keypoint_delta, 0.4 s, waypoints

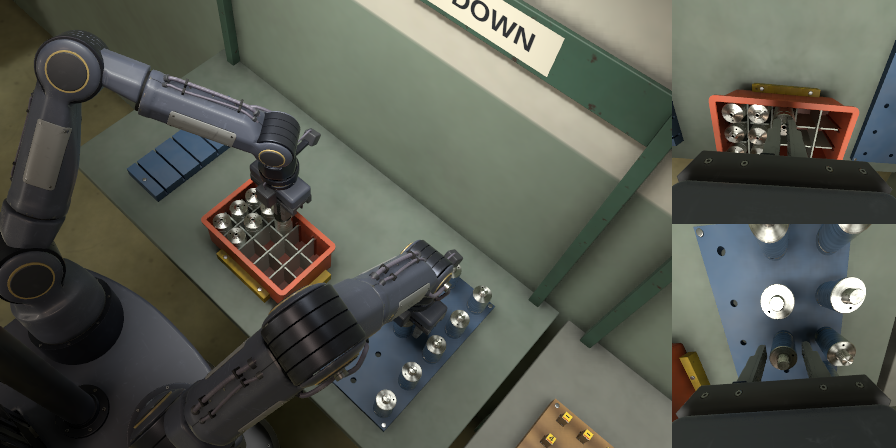R 157 1076 402, 0 100 0, 72 0 -69, 50. L -74 1019 599, 0 100 0, 72 0 -69, 9. Base. Camera 1138, 2 87 49, 100 -3 0

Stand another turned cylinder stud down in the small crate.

R500503500500500500500500500 L500527500494500506506500494 B500500500
